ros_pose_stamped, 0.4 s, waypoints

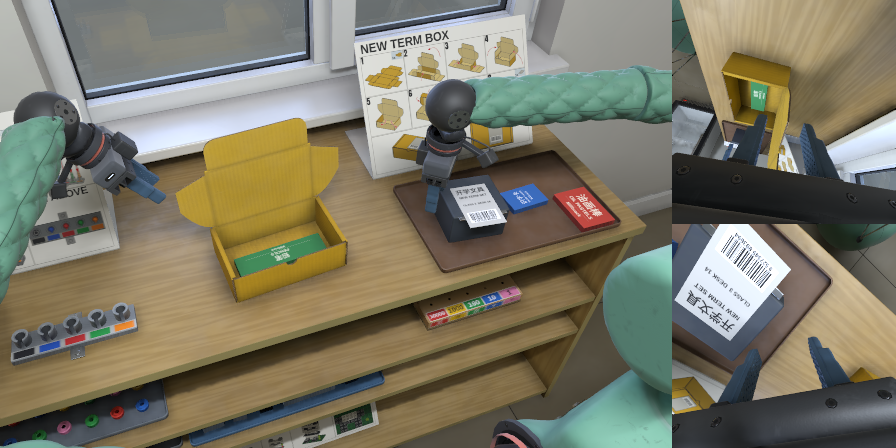R 656 -44 114, 0 0 -100, -75 66 0, 56. L 750 465 209, 3 -57 -82, 100 9 -2, 40. Base. Camera -72 435 901, 65 -24 -72, -34 -94 1
right_pose: {position: {x: 0.6557, y: -0.0437, z: 0.1144}, orientation: {x: -0.414, y: 0.910, z: 0.000, w: 0.002}}
right_gripper: {position: 0.0562}
left_pose: {position: {x: 0.7503, y: 0.4649, z: 0.2092}, orientation: {x: 0.642, y: 0.706, z: -0.209, w: 0.213}}
left_gripper: {position: 0.0403}
base: {forward: 0.0000, left: 0.0000, turn_left: 0.000}

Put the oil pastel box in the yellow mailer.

right_pose: {position: {x: 0.6365, y: -0.1904, z: 0.1148}, orientation: {x: -0.232, y: 0.973, z: 0.000, w: 0.001}}
left_pose: {position: {x: 0.7502, y: 0.4648, z: 0.2092}, orientation: {x: 0.642, y: 0.707, z: -0.209, w: 0.213}}
base: {forward: 0.0000, left: 0.0001, turn_left: 0.001}
